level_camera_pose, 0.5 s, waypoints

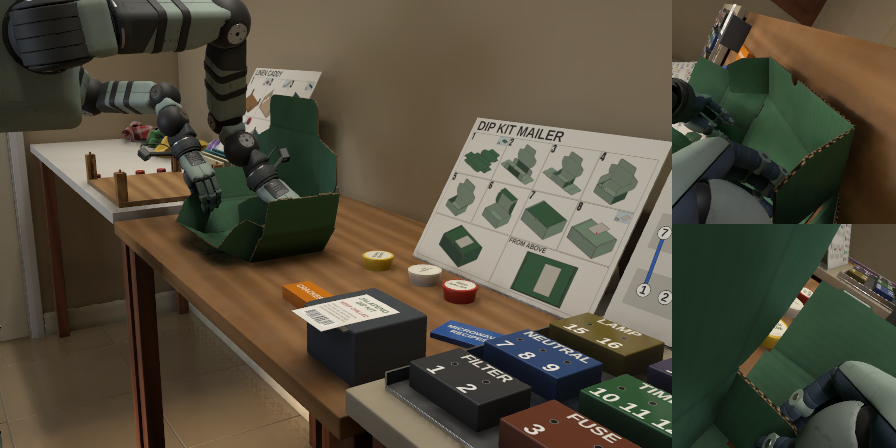R -68 353 1315, 29 93 21, 58 0 -81, 0, tips 13 32 104, 18 42 105, 4 40 105, -11 38 102. L -292 337 1478, 14 98 10, -58 0 82, 29, tips 13 -19 104, 18 -60 105, 3 -60 106, -11 -61 102. Base. Camera 1198, 0 25 97, 100 0 0
R483588579529593521558500419000t500500500i500500500m500500500r500500500 L427584620514598510442500582029t500500500i500500500m500500500r500500500 B500500500

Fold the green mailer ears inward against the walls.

R483589579528594521558501418000t498531483i498487494m501489493r503491495 L428584618514598510442500582011t500493500i500510500m500512500r500510500
